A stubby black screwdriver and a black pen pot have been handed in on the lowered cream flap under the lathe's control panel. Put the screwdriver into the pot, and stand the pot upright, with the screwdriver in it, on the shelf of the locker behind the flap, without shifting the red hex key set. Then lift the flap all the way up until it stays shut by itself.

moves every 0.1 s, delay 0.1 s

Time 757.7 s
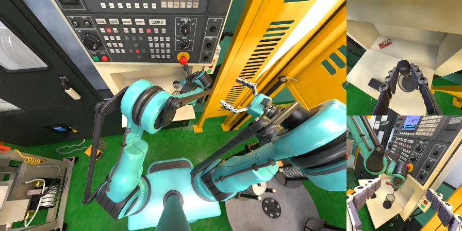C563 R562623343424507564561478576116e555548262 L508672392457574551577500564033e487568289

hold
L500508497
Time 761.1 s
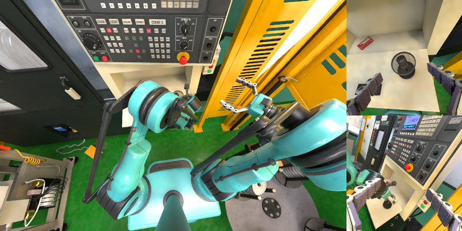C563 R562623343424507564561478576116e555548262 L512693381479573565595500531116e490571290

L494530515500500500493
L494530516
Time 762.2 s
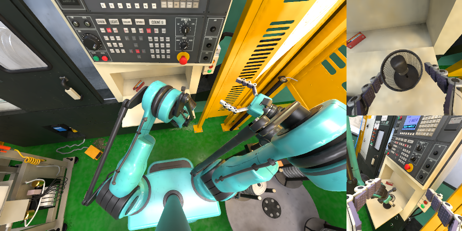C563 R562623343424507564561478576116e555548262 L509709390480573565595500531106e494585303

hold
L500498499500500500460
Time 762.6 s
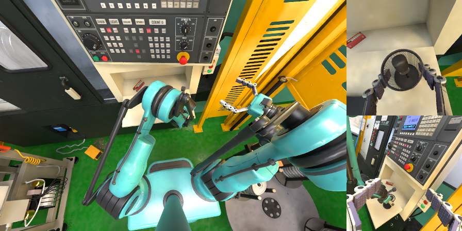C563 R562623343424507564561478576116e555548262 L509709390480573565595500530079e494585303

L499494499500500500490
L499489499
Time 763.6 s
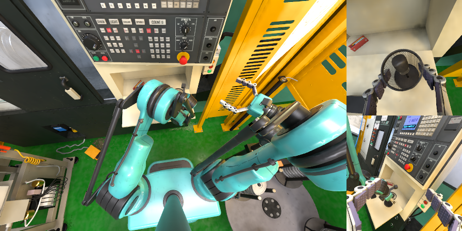C564 R562623343424507564561478576116e555548262 L509703390479573565595500531078e492580300

L493499520501505500500
L488500535500508500500
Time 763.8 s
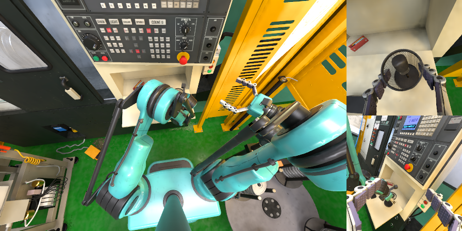C563 R562623343424507564561478576116e555548262 L509703390479573565595500530078e492580300

L485500546500510500500
L482500553500512500500
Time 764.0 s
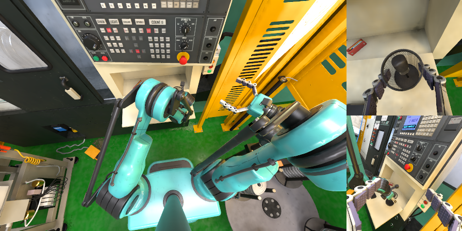C563 R562623343424507564561478576116e555548262 L508703396482573566597500526078e490581302

L480499557501513500500
L480499559501514500500
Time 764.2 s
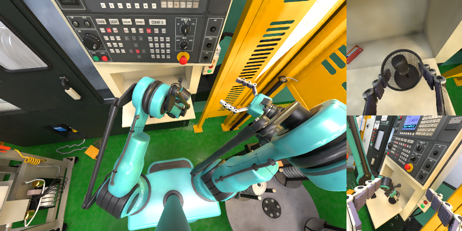C564 R562623343424507564561478576116e555548262 L506703402485574566598500521078e486583306

L480500560501514500500
L481501558501513500500
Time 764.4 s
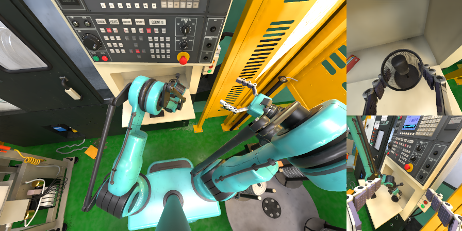C564 R562623343424507564561478576116e555548262 L502704415492574567599500511078e482586309

L482504555501512499500
L486509546501509499500
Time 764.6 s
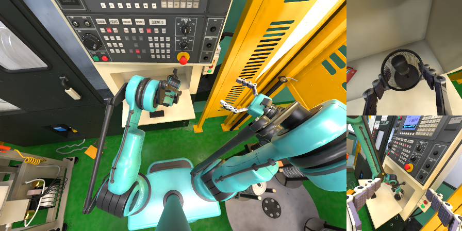C564 R562623343424507564561478576116e555548262 L499704425497574568600501503078e478590313

L491515535
L495517521
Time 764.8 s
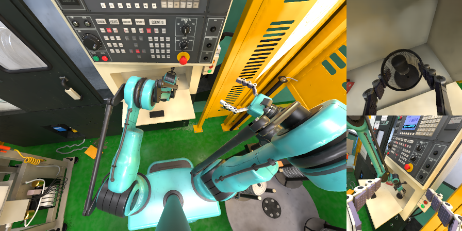C564 R562623343424507564561478576116e555548262 L496706434502574568600500497078e475594317

L498516510501500500525
L499510503
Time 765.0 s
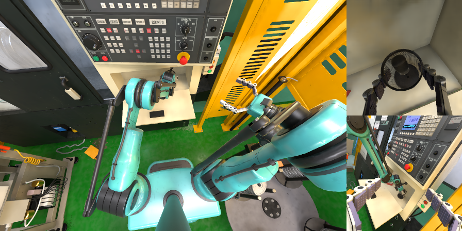C564 R562623343424507564561478576116e555548262 L495709439503573568600500496078e474599319

hold
hold
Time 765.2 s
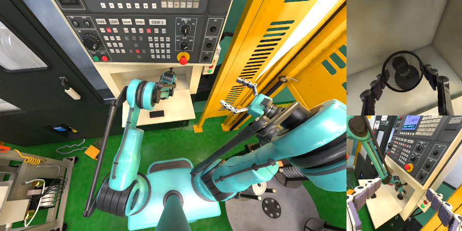C564 R562623343424507564561478576116e555548262 L495712440503573568600500496085e474602320

hold
hold
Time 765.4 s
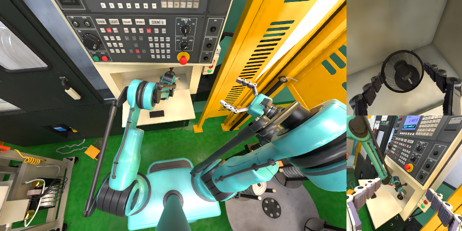C564 R562623343424507564561478576116e555548262 L495712440503573568600500496104e474602321

L499494488
L498490475
L496484458500501500500
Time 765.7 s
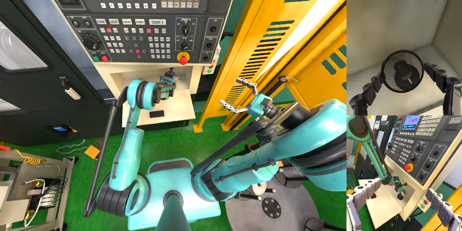C564 R562623343424507564561478576116e555548262 L495712439503573568600500496104e474602320

L491480447500502500487
L480480445500506500500
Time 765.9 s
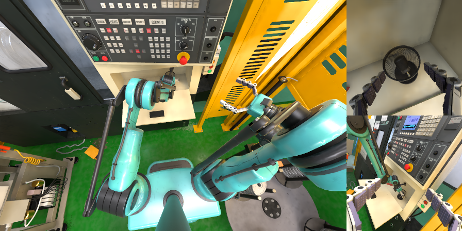C564 R562623343424507564561478576116e555548262 L494710433503573568600500495104e474597318

L467482448500510500472
L454485454500514499500
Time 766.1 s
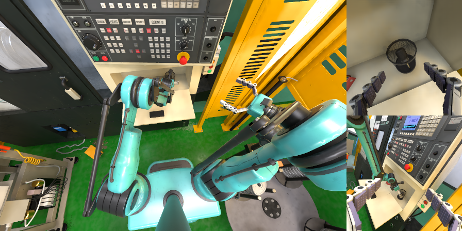C564 R562623343424507564561478576116e555548262 L493708426504573569600500494104e473590315

L447488459500516499469
L444490462501518499500
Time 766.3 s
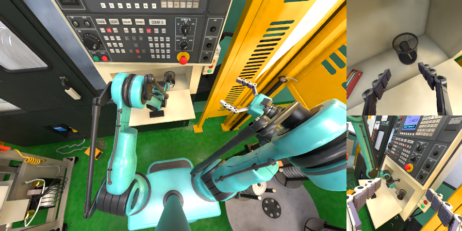C563 R562623343424507564561478576116e555548262 L485704416510572568599500486075e468584312

L443491463501519499482
L443493463501519499500
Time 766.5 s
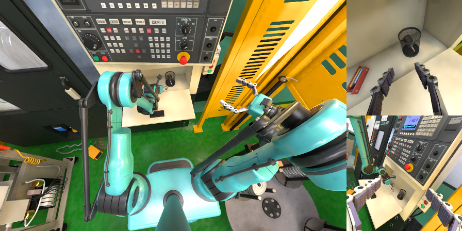C563 R562623343424507564561478576116e556548262 L479703411515572567598500478060e461580310

L442495463501519499482
L442497463501519499500
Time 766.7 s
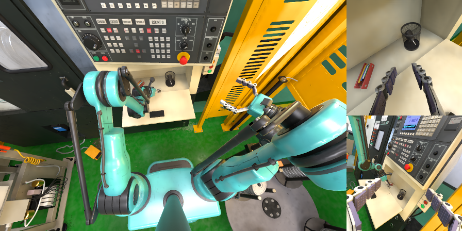C563 R562623343424507564561478576116e556548262 L467702403525572565594499465046e453578309

L442499463501519499485
L442501463500519499500
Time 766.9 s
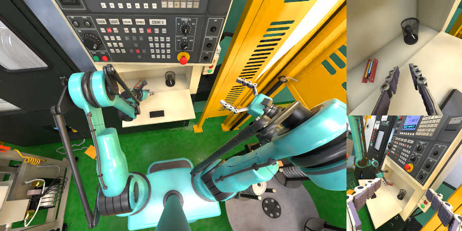C563 R563623343424507564561478576116e556548262 L460701398530571563590499457031e445578307

L443503463500519500490
L443505463501519500500
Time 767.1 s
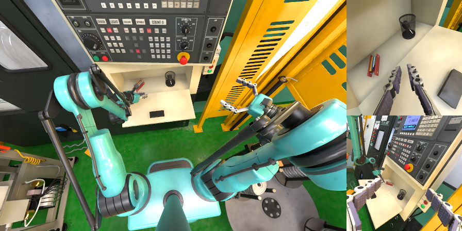C563 R563623343424507564561478576116e556548262 L448702390539570559584499445019e436578306

L443507463501518499500
L442509463501518499497
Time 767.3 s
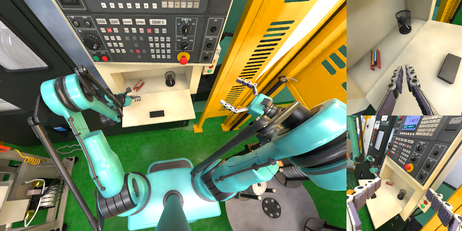C563 R563623343424507564561478576116e556548262 L438702384545570555577499436009e429579304

L443510463500518499491
L443512463500519499500
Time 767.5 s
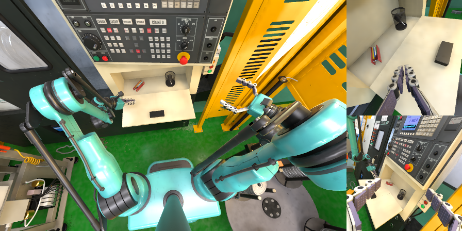C563 R563623343424507564561478576116e556548262 L431704380550570551572499431006e421581302

L444515464500519499500
L445518464501519500500
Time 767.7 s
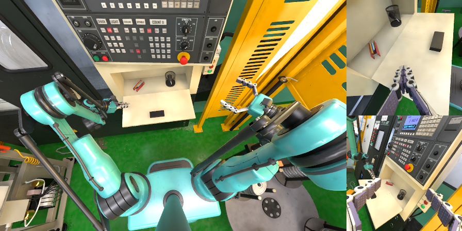C563 R563623343424507564561478576116e556548262 L422705373556569546564499424000e414585300

L450523466501518500500
L464532472500515500500
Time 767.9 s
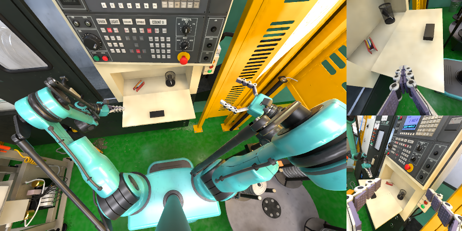C563 R563623343424507564561478576116e556548262 L412708367561569540556499417000e407589299

L483541482500512500500
L503545493500508500500
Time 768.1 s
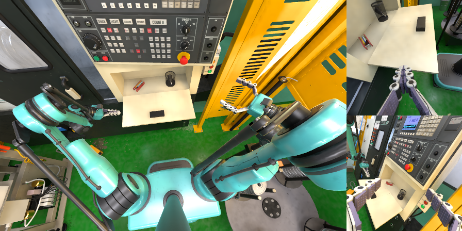C563 R563623343424507564561478576116e556548262 L403714361565568533545500411000e401595298

L519543502
L527537508
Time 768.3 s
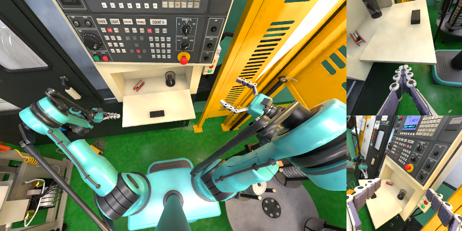C563 R563623343424507564561478576116e556548262 L402722359567568529540500408000e398602300

L529531509
L525524508
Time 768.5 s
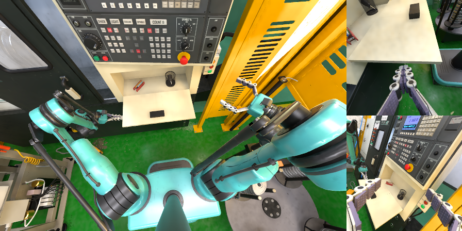C563 R563623343424507564561478576116e556548262 L406729360568568529539500408000e399608303

L519517506
L511509504
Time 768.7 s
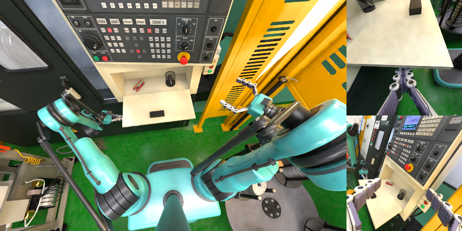C563 R563623343424507564561478576116e556548262 L411734362568568528539500408000e400612306

hold
hold
